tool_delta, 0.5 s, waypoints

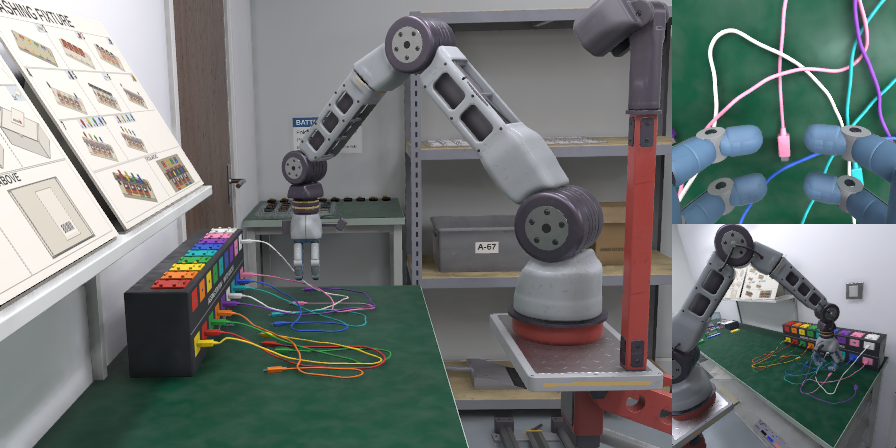R -73 415 1700, 0 100 0, 1 0 -100, 25, tips 19 -21 130, 18 21 130, -18 21 130, -18 -20 130. Base. Camera 476, 0 17 99, 100 2 0

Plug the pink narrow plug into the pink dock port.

R503499561500502498499t500502500i500498501m500498500r500501500 B500500500
